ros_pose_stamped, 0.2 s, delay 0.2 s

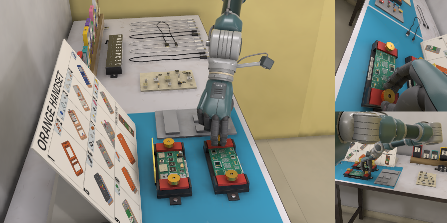R 445 -17 45, 0 0 -100, 35 94 0, 18, tips 15 31 124, 24 63 125, 6 64 125, -10 42 56, -22 42 51. Base. Camera 631 740 616, -7 -84 -54, -100 9 -2
pose: {position: {x: 0.4448, y: -0.0172, z: 0.0447}, orientation: {x: 0.178, y: 0.984, z: -0.002, w: 0.002}}
gripper: {position: 0.0178}
thumb: {thumb_x: 0.0149, thumb_y: 0.0306, thumb_z: 0.1241}
index: {index_x: 0.0238, index_y: 0.0631, index_z: 0.1248}
middle: {middle_x: 0.0058, middle_y: 0.0636, middle_z: 0.1247}
ring: {ring_x: -0.0100, ring_y: 0.0423, ring_z: 0.0560}
little: {little_x: -0.0220, little_y: 0.0417, little_z: 0.0508}
base: {forward: 0.0000, left: 0.0000, turn_left: 0.000}

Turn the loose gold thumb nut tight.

pose: {position: {x: 0.4447, y: -0.0155, z: 0.0444}, orientation: {x: 0.473, y: 0.881, z: 0.001, w: 0.000}}
gripper: {position: 0.0031}
thumb: {thumb_x: 0.0176, thumb_y: 0.0434, thumb_z: 0.1202}
index: {index_x: 0.0225, index_y: 0.0579, index_z: 0.1237}
middle: {middle_x: 0.0059, middle_y: 0.0597, middle_z: 0.1236}
ring: {ring_x: -0.0102, ring_y: 0.0429, ring_z: 0.0555}
little: {little_x: -0.0214, little_y: 0.0418, little_z: 0.0514}
base: {forward: 0.0000, left: 0.0001, turn_left: 0.000}
